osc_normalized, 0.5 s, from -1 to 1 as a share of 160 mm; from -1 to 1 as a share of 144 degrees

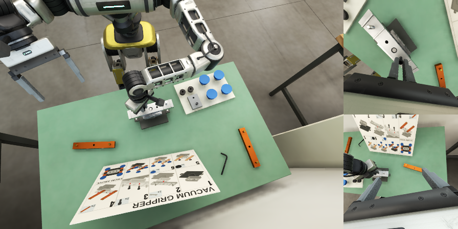R 429 -155 348, 52 24 -82, 42 -91 0, 110. L 431 53 127, 0 0 -100, 74 -68 0, 12. Base. Camera 690 119 762, -32 8 -94, 13 99 4

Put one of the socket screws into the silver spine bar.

[0.000, 0.000, 0.000, 0.000, 0.000, 0.000, -1.00, -0.001, -0.003, -0.072, 0.000, 0.000, 0.000, 1.00, 0.000, 0.000, 0.000]
